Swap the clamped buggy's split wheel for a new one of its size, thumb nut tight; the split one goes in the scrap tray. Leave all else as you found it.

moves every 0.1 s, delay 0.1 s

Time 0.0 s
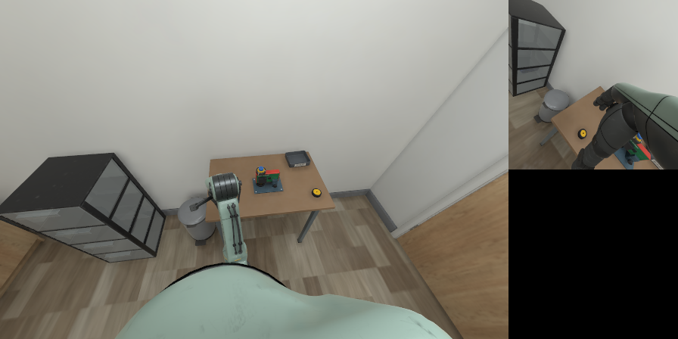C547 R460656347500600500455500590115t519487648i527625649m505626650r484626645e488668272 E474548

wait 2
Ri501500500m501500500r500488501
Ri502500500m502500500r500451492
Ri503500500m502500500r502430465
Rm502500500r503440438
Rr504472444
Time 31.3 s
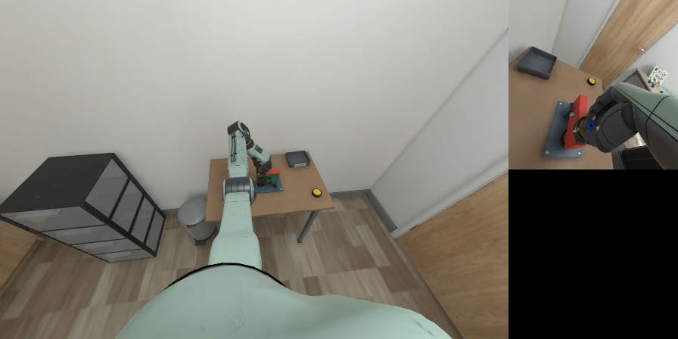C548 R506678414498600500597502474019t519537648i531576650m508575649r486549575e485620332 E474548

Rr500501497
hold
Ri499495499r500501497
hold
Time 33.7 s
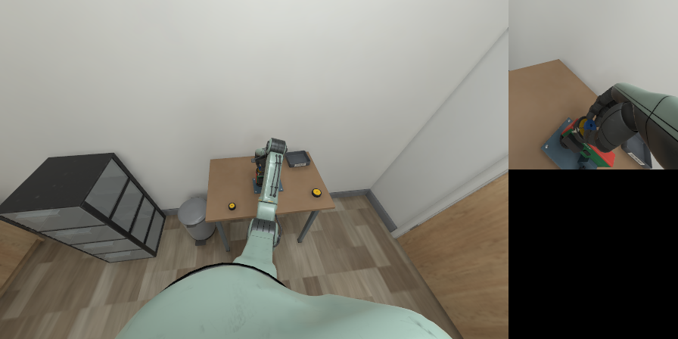C548 R507678413502600498464503593018t520538648i531577650m507574649r486551567e506648309 E474548

R500500500499463501500
R500500499499465501500
R500500499499467501500
R500500499499471501500
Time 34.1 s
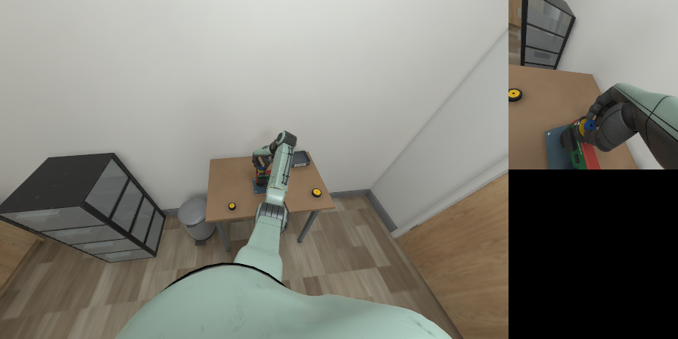C548 R507677414503600499420503560018t519538648i531576650m507574649r486551567e513637319 E474548

R500500499500478501500
R500500499500484501500
R500500499499486500500
R500500499499486500500
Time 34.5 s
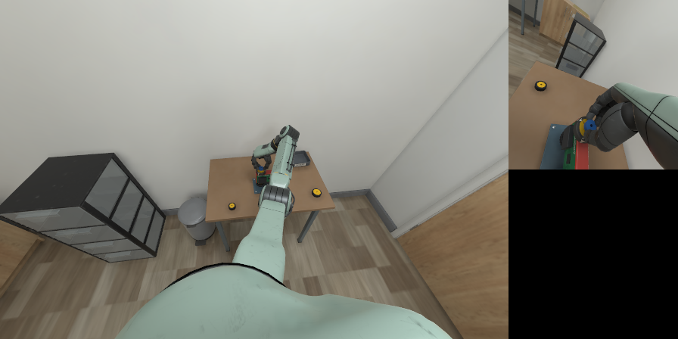C548 R507678414502600500404502528018t519538648i531576650m507574649r486551567e515624327 E474548

R500500499499486500500
R500500499500486500500t500512496m501496498
R500500499500490500500t500506498i499496499m500498499
Rt501500500i500501500m499500500
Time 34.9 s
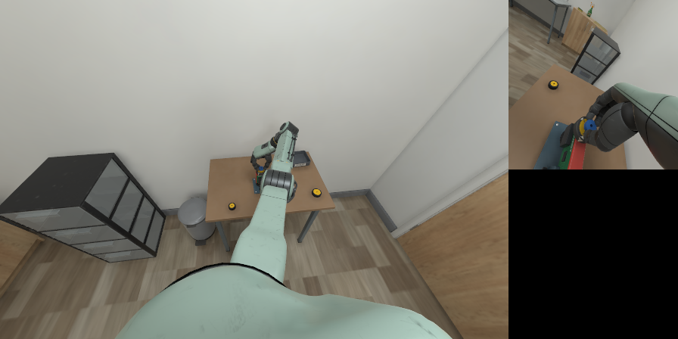C548 R507678414503600500400503507018t519538648i531576650m508574649r486551567e516612334 E474548

Rt501499500m499500500
Ri500501500m500501500
R500500499500505500500t500499500i500501500
R500500499500512500500t500499500i500502500m500502500
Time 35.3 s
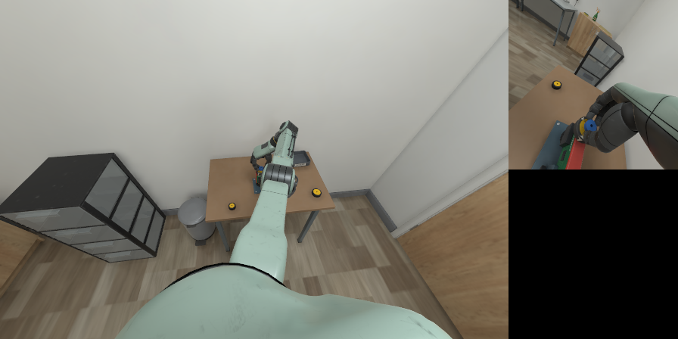C548 R507678414503600500400503503022t519536648i531578650m507576649r486551567e516609335 E474548

R500500499500515500500t500495500i500505500m500505500r500499501
R500500499500515500500t501494500i500503500m501506500r500498506
R500500500500516500500t501496500r500497508
R500500500500516500500m501501500r500498508
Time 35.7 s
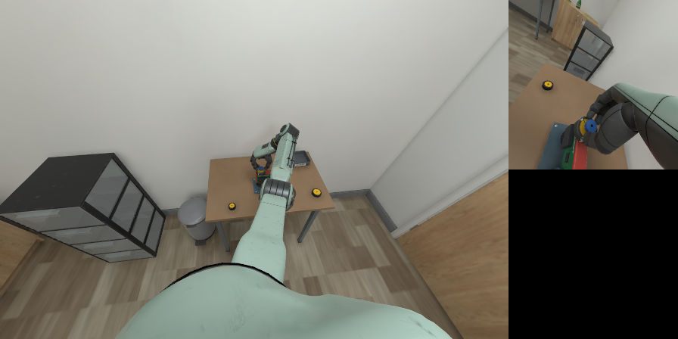C547 R507677414503600500403503523030t519532648i531582650m507581649r486550569e516622329 E474548

R500500500500518500500r500499506
R499501500500525500500r500500504
R499501500500530500500r500500503
R499500499500533500500
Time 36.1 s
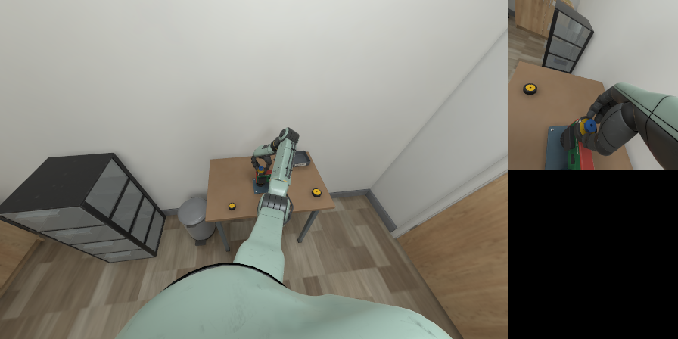C548 R507677413502600499412503547032t519531648i531582650m508582649r487548577e514633321 E474548

R499500500500536500500
R499501500500537500500
R499501500500537499500
R499501500500537499500
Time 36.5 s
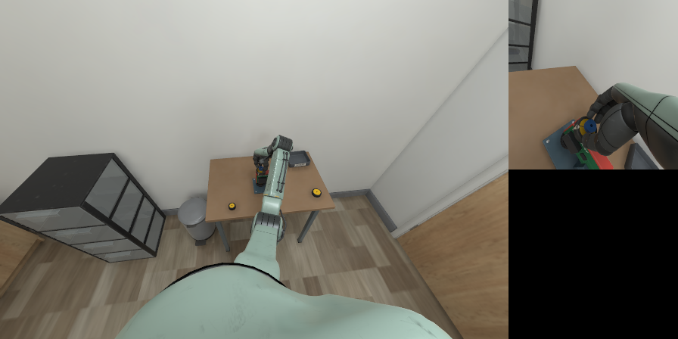C547 R507677413500600497454503589032t519531648i531582650m508582649r486548580e508646311 E474548

R499500500500537499500
R499500500500537499500
R499500500500536499500
R499501500499536499500
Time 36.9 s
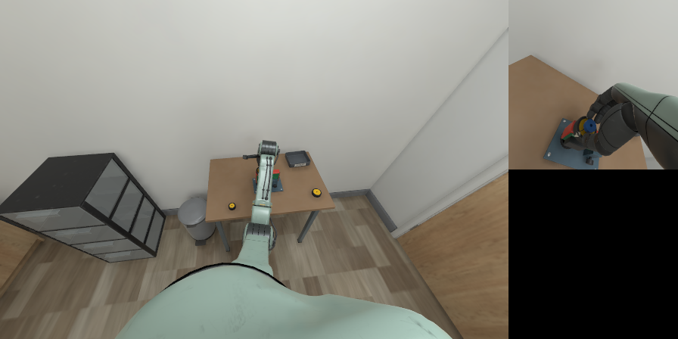C547 R507677413499600498509503600032t519531648i531582650m508582649r486548580e501651305 E474548

R499501500499537499500
R499500501500537499500
R499500501499537499500
R499500501499538499500
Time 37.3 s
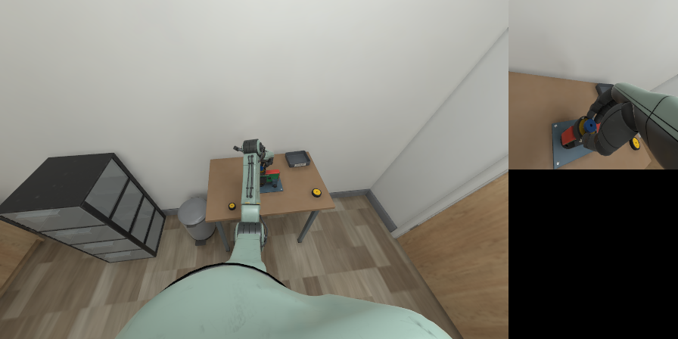C547 R507678413497600499561503579032t519531648i531582650m508582649r486548580e494650307 E474548

R499500500499538499500
R499500500499538499500
R500499500498537499500t500501500i500496499m500499500
R499499500498532499500t500505500i500494499m500495500
